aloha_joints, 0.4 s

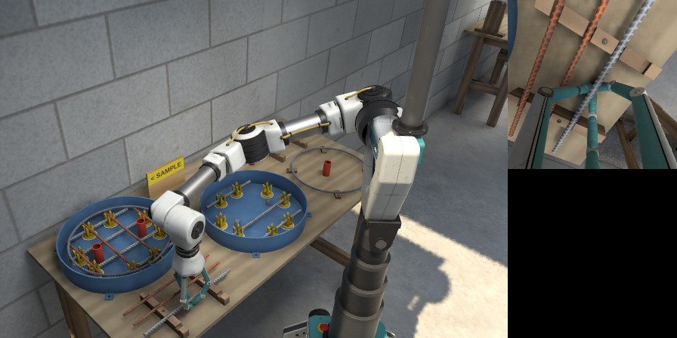R joints 77 -9 -86 53 -106 86 101, 533 216 15, 0 0 -100, -77 64 0, 0, tips 0 -5 200, 6 4 200, -6 4 200. Torso joints 369. Base. Camera 354 1059 1073, 2 -82 -57, -100 -5 4
[1.339, -0.154, -1.507, 0.921, -1.845, 1.497, 1.767, 0.00, 0.000, -0.005, 0.200, 0.006, 0.004, 0.200, -0.006, 0.004, 0.200, 0.369, 0.000, 0.000, 0.000]

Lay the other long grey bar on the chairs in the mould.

[1.402, -0.082, -1.475, 1.059, -1.803, 1.571, 1.821, 0.05, 0.000, 0.012, 0.194, -0.012, -0.007, 0.191, 0.013, -0.007, 0.191, 0.369, 0.000, 0.000, 0.000]
